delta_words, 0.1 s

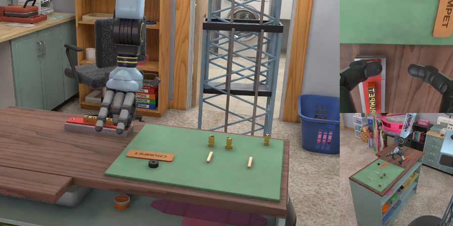R -124 510 1254, -4 98 -18, -23 -18 -96, 43, tips 0 -36 160, 30 125 157, 0 30 160, -30 125 157. Camera 1359, 1 35 94, 100 -3 0

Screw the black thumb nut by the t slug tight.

R left 2 up 2 away 28 tipaway 1 ccw 6 close 1t500501501i500500500m500500500r500500500
